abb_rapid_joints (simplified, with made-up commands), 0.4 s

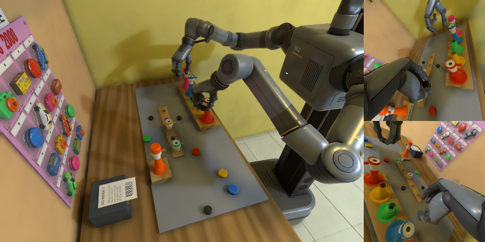R joints 28 65 -10 117 77 -77 5, 566 -259 181, -2 3 -100, 81 59 0, 32, tips 17 23 123, 26 72 124, 6 72 124, -13 40 66. L joints 49 46 -36 123 60 -82 25, 534 36 185, 1 0 -100, -71 71 -1, 17, tips 17 -30 123, 25 -63 125, 6 -63 124, -14 -42 56. Torso joints 623. Base. Camera 702 615 626, -10 -75 -65, -99 16 -3
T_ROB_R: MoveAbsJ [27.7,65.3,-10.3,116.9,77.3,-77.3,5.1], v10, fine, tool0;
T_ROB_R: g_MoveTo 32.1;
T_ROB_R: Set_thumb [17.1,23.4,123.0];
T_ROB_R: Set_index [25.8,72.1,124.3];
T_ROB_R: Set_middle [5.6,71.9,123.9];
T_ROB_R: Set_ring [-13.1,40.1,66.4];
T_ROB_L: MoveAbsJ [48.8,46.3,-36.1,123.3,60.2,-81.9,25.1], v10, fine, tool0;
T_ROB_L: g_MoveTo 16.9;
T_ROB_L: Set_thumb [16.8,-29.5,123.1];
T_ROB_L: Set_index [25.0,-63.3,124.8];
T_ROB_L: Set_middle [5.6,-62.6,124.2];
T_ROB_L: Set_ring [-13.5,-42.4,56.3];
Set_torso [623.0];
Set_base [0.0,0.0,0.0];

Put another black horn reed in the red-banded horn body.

T_ROB_R: MoveAbsJ [28.4,63.9,-13.5,116.3,73.1,-75.6,7.7], v50, fine, tool0;
T_ROB_R: g_MoveTo 32.9;
T_ROB_R: Set_thumb [16.9,21.7,123.8];
T_ROB_R: Set_index [25.7,71.5,124.8];
T_ROB_R: Set_middle [5.6,71.2,124.4];
T_ROB_R: Set_ring [-13.1,40.6,66.5];
T_ROB_L: MoveAbsJ [55.8,37.7,-43.0,124.0,56.6,-84.8,31.8], v300, fine, tool0;
T_ROB_L: g_MoveTo 1.6;
T_ROB_L: Set_thumb [17.8,-38.5,121.2];
T_ROB_L: Set_index [25.0,-58.6,123.6];
T_ROB_L: Set_middle [5.6,-58.6,123.1];
T_ROB_L: Set_ring [-13.4,-42.3,56.5];
